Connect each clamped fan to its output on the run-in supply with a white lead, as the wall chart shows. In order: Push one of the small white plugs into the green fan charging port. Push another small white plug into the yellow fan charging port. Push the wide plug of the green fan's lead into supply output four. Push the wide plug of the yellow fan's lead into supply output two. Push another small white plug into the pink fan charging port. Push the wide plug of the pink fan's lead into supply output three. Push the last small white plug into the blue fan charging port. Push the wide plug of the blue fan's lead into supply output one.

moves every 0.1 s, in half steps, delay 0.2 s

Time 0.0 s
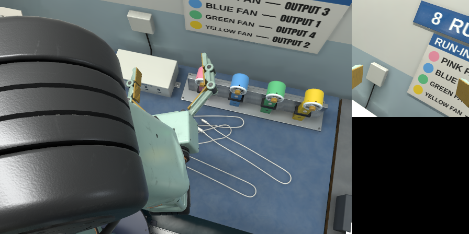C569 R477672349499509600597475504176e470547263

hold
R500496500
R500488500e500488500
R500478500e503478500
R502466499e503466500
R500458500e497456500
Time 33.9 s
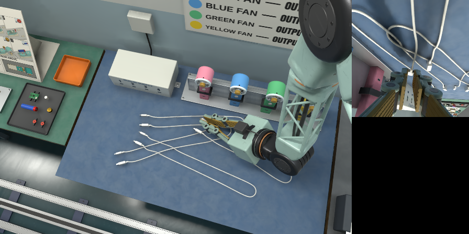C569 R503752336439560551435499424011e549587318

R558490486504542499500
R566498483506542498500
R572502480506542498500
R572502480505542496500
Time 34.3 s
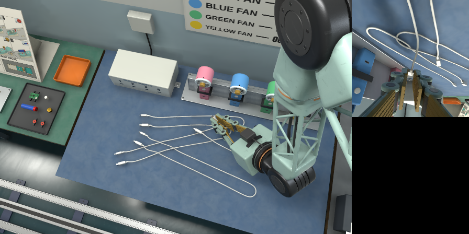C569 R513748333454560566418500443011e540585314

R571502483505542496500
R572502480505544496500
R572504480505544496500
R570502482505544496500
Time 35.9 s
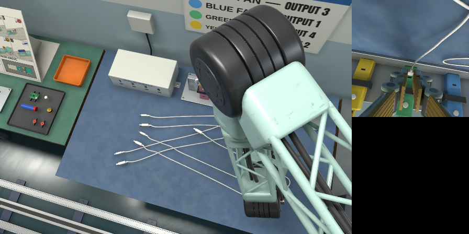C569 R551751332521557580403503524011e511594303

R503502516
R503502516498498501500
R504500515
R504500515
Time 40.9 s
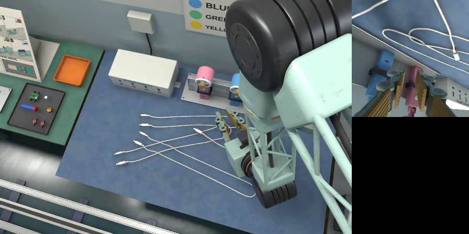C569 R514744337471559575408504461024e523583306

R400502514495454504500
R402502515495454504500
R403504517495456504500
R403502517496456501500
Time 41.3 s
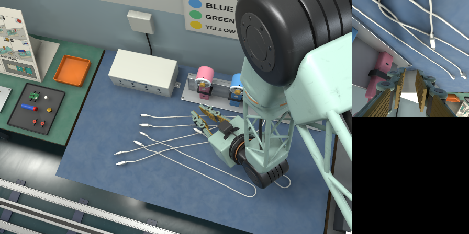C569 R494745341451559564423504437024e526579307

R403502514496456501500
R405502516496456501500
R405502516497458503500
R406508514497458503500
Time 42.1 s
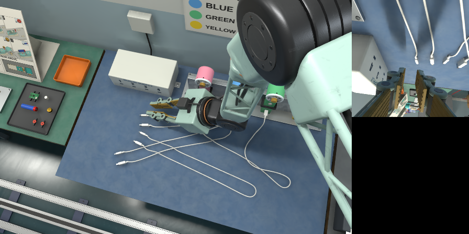C569 R454748347425560526469501405024e526579307

R490504500
R500500500501498502500
hold
hold
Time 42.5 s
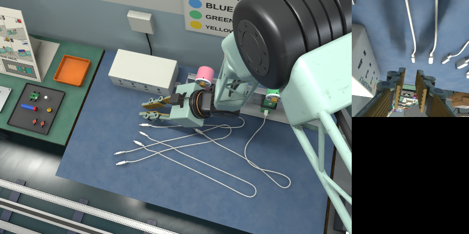C569 R449750347422561518477500403024e525584308

R531506493498496491500
R560514488495492481500
R565520488495492481500
R548528489496494483500
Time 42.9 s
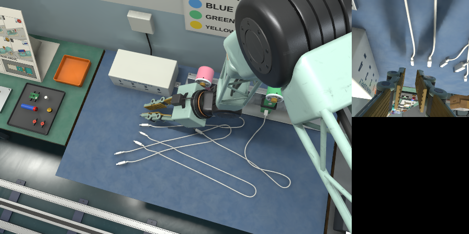C569 R452751346424563516479501402024e526583308

R525540493
R511540494
R499528480
R494508461
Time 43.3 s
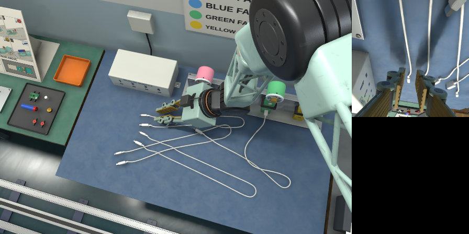C569 R461758344430570512483500401024e531582310

R492498449
R491498451
R493480462500504503500
R491460482501508507500
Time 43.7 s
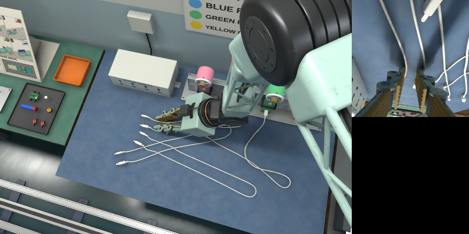C569 R460760337430570513483500402024e528584309

R471456518503514513500
R448468547503516516500
R443482554503516516500
R457488545503512513500
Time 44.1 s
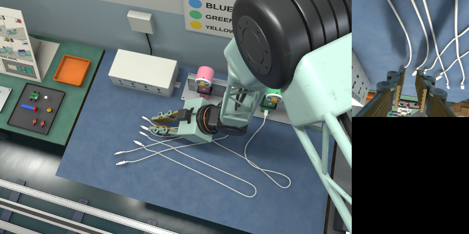C569 R456752336427566519475501403024e524579306

R477492526503508507500
hold
hold
hold
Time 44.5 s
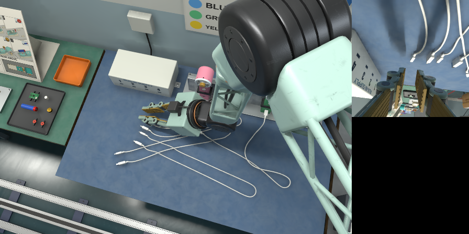C569 R448750344425561525468500405024e521582305

hold
R500500500
R501506504500506500500
R503512513500516500500
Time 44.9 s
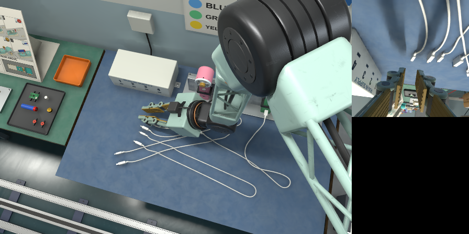C569 R448750344424560526468500405024e520583305

R503518516500526500500
R503520516500528500500
R503524513502524499500
R503528510
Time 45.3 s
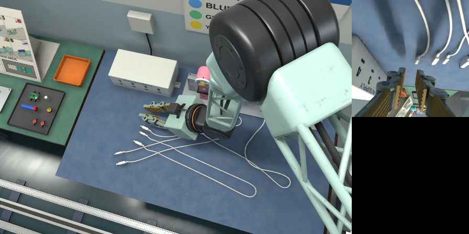C569 R449753346428560534457499410024e518584304

R501524504
R501512502
hold
hold
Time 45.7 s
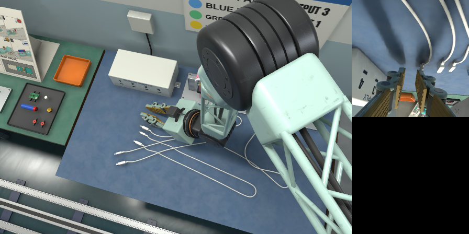C569 R449757348431560540450500413024e514589303

R500504500
R497502497
R495502494
R492502491500500500500
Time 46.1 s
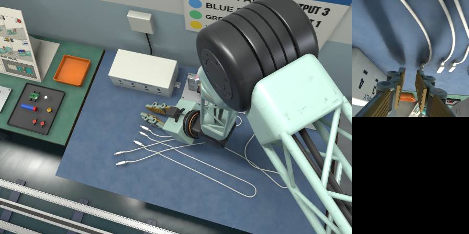C569 R449757348431560540450500414023e513589303

R493502488
R493504488
R493506488
R492510491
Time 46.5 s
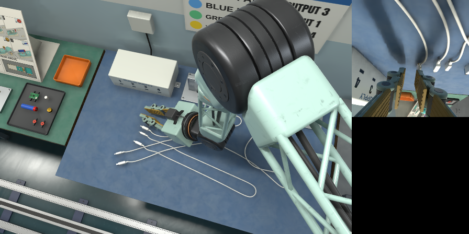C569 R448757346431560540450500414023e512589302

R495510494
R497508490
R499504480
R501502479
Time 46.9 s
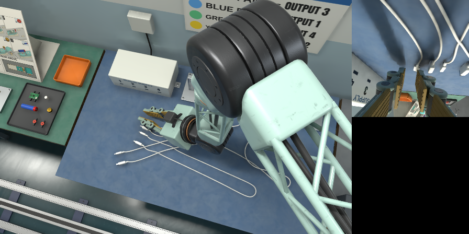C569 R447758344431560540450500414024e510590301

R500506487
R499508498500500500488
R498506501
hold
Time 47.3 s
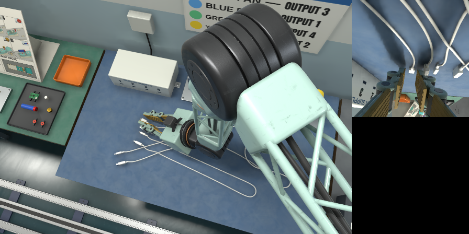C569 R447759341431560540450500414024e509590301

R500504500
R500504500
R500506500
hold
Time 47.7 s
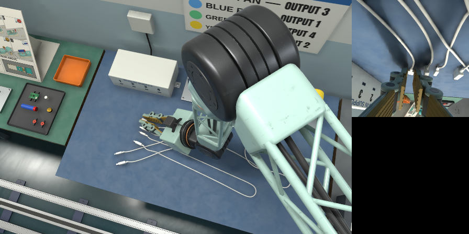C569 R446760341431560540450500414012e508591301

R500502500500500500494
R500502500500500500494
R500502500500500500494
hold
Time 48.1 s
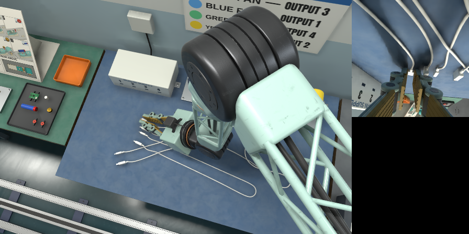C569 R446760341431560540450500414012e508592301

hold
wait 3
R503468500499508498500
R512438498500518500500
R544428490500528497500
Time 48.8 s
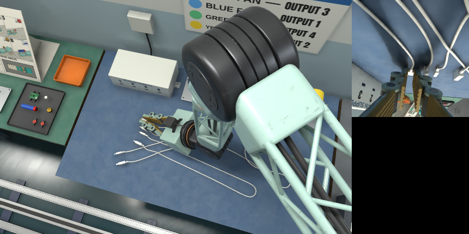C569 R446760341431560540450500414011e508592301

R574442484502532499500
R599462479503532500500
R608478474503532500500
R612486476503532500500
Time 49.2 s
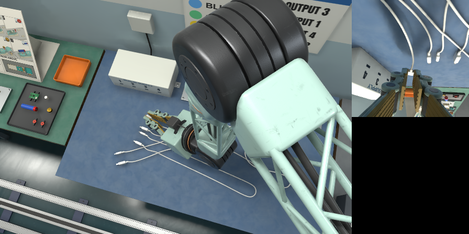C569 R455748339438560551436500423011e507579296

R612488473503532500500
R615488474502532499500
R615490476503532497500
R614492479503532497500
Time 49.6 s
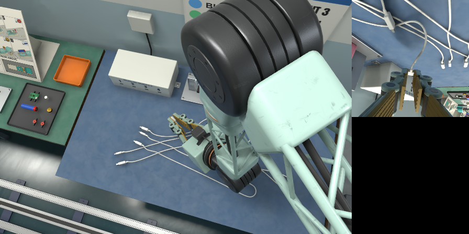C569 R478744333450560562422499438011e510577298

R616494478503532497500
R616498478503532497500
R616502478504532499500
R616504481504532499500
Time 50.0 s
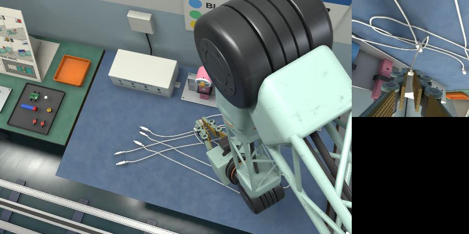C569 R501742328463560571411500455011e514579301

R616506481503534497500
R617510482503534497500
R617512482503534497500
R618514484503532497500
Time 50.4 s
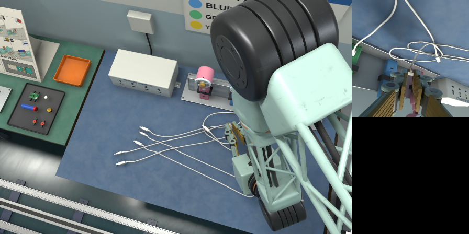C569 R525742324478559578404499474011e519586305

R617516482503532497500
R617516485503532497500
R615516486502532496500
R616520494500534497500
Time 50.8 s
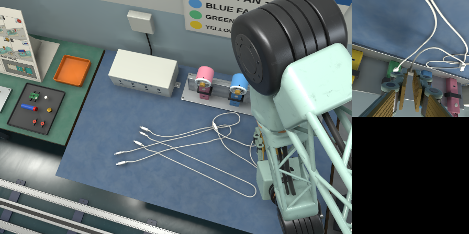C569 R549745320495559581400499494011e527596312

R609522504502534499500
R581524527500532497500
R550520539500526497500
R522514531
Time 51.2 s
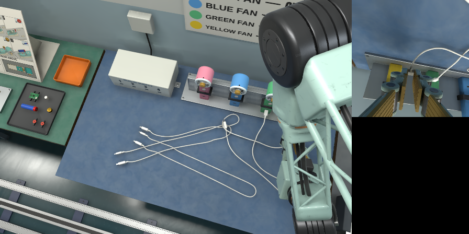C569 R572748319512558580401499515011e539604317

hold
hold
hold
R501500502500502500500
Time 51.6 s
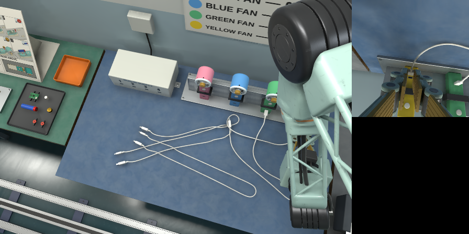C569 R579751325521558579404500526011e541603318

hold
R499500506500502500500
R500502516502504499500
R500502523502506499500
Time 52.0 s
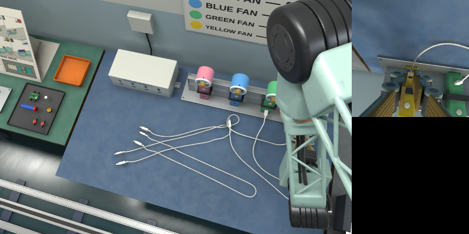C569 R579751324522558578404500527011e541602318

R504502520
R504500515
R503498510
R502500509
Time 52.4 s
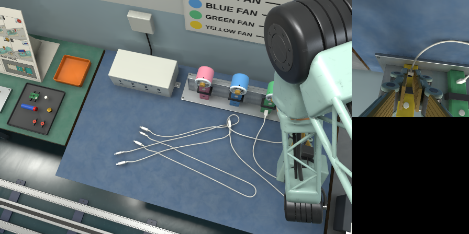C569 R580752328525557578405501530011e540601317

R502500509
R503500510
R504500512
R504500512
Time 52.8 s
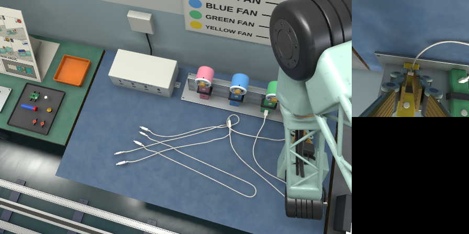C569 R580752330525557578405501530011e541599318

hold
hold
hold
hold
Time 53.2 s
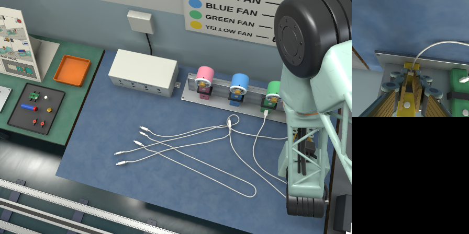C569 R580751331525558578405500530011e543598318

R502500509
R502500512
R502500512
R503500510
hold
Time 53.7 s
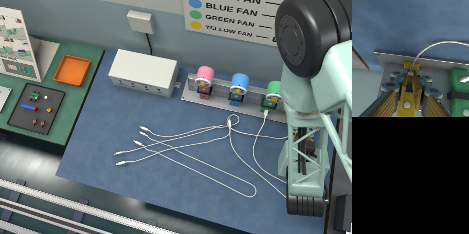C569 R581751331525558578405501530011e543598318

hold
R501500504
R498500501
R499502498
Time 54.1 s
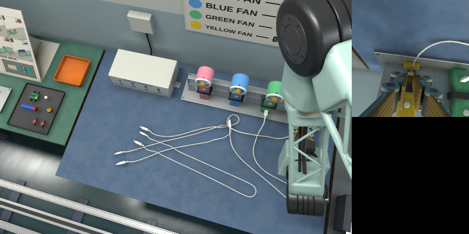C569 R581751331524558578405500530011e543598318

R500500497
R500500497
hold
hold
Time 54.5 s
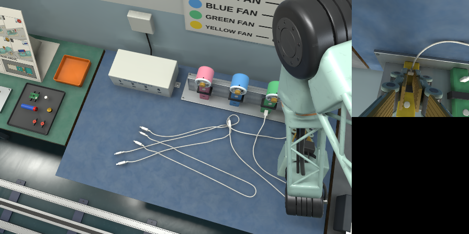C569 R580752331525557579405500530011e542599318

hold
R499500498500500500514
R500500500498500501511
hold
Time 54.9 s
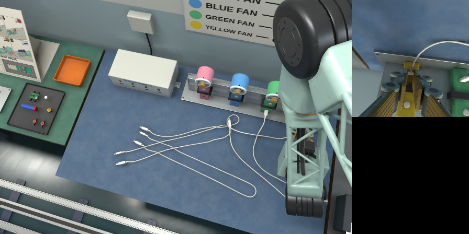C569 R580752331525557578405500530011e542599318

hold
R499498496
R492480481497494500500
R482464465494488499500
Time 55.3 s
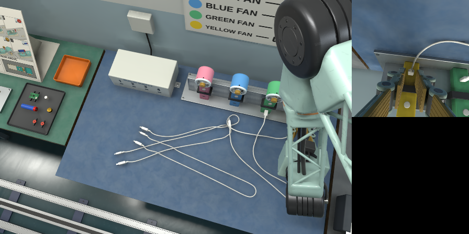C569 R580752331525557578405500530023e543599318

R456462458490482500500
R430474461487478500500
R409492471486478501500
R403508479487478503500
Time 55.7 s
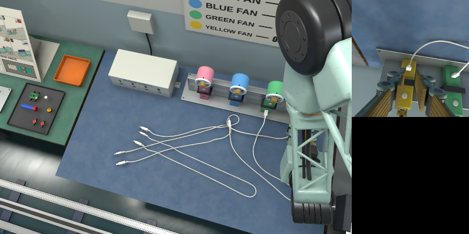C569 R576746325519560577403501523023e541593316

R399518484487478503500
R396516484487478503500
R396514484487478503500
R398516485486478501500
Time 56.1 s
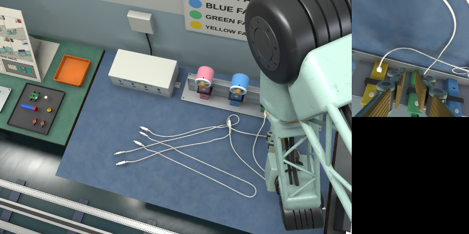C569 R557746320507567574400502508023e528586310

R401516485486478501500
R403514486487480503500
R423512488488484504500
R445508493490488503500
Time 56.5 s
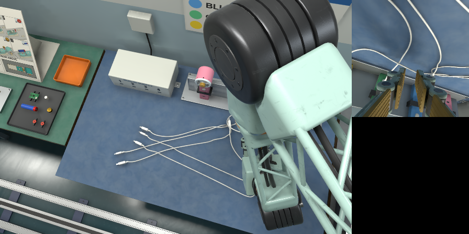C569 R536749317497573569400503493023e514581301

R473504496494492502500
R490500498
hold
hold
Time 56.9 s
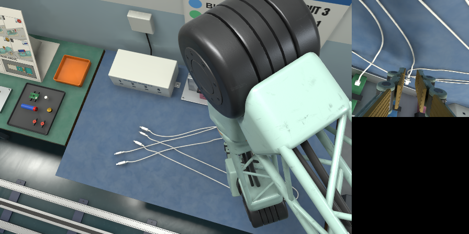C569 R524751315491576564401501485023e509577297

R499520508498496501497
R497540515498492501493
R497546515
R497536505500496500482
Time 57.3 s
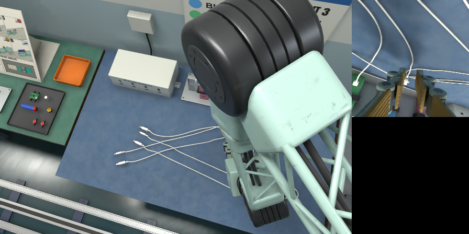C569 R524752315490576564401500484023e510578298

R497520503
R500510500
R506500482500498503500
R511496463501496502500
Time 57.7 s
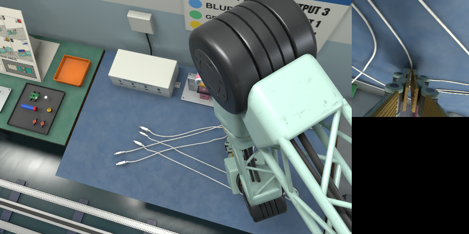C569 R523760318488576563402501481002e511585301

R513496453503494500500
R514498450503492500500
R514502450503492500500
R514504450504494502500
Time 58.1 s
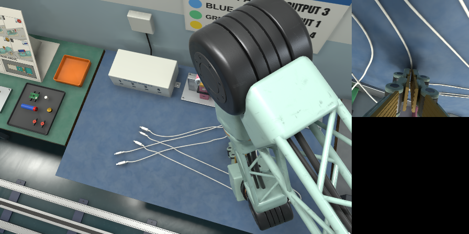C569 R525760312486576563402500478002e511589302

R512504454504494502500
R511504460
R508502475501496502500
hold
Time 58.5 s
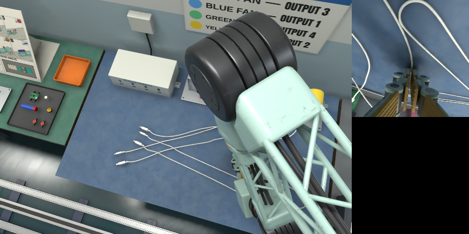C569 R528760302483575564403500474002e509597302

hold
hold
hold
R500498500500500500520
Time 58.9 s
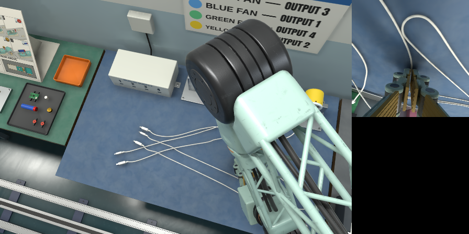C569 R529760298481574564404500472002e509601303

R498494501500500500525
R498476507503502500500
R497460518506506501500
R493458542507508502500
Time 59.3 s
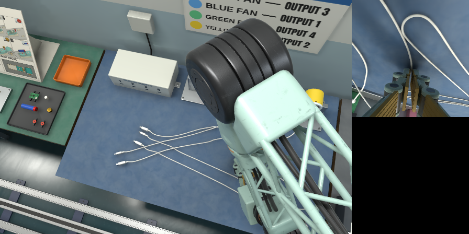C569 R528760299481574564404500472008e509601303

R489468566508508501500
R489480566506508501500
R489484547506506501500
R495492525
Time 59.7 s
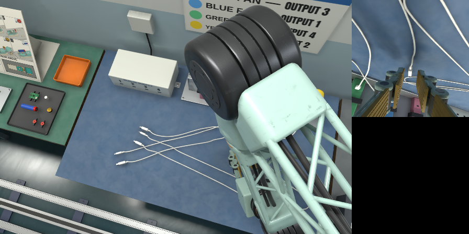C569 R527752307483571568403500476027e510591302

hold
hold
hold
R486508501500494500500
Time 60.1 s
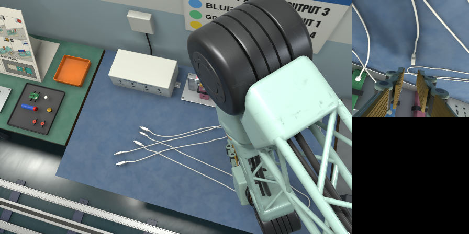C569 R526750313485570570402500479027e511587301

R470514501500486500500
R468520502500486500500
R477520500500488500500
R487522500
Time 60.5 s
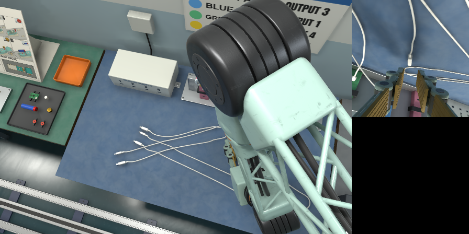C569 R523752313482569570403500475027e510588301

R496522501
R499514498
hold
hold
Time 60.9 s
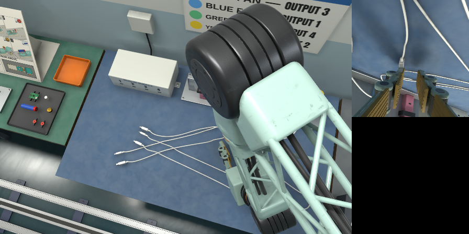C569 R520756314479569569405501470027e510592302

R507502502
R514500504
R517500505
R517502505
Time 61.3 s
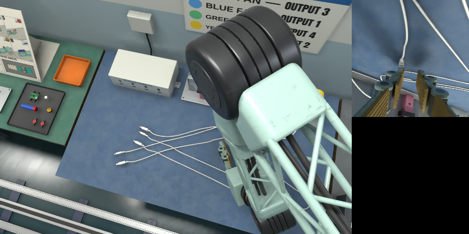C569 R520756314479569569405501470027e510593302

R517506505
R517510505
R514512504
R513512503
